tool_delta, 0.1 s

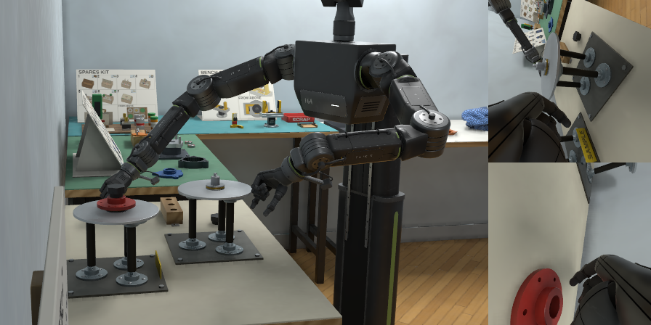R -415 612 2105, -56 82 12, -22 0 -97, 46, tips 13 -1 105, 13 80 105, 5 37 62, -8 34 56, -18 33 50. L 50 468 1617, -51 82 -26, 45 0 -89, 36, tips 12 -6 104, 13 -72 105, 5 -37 62, -8 -34 56, -18 -33 50. Base. Camera 649, 0 21 98, 100 -2 0

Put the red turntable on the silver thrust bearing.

R502500503500500500494t500504500i500496500m500500499r500500500l500500499 L500500500500500500499t500500500i500500500m500500500r500500499l500500500 B500500500
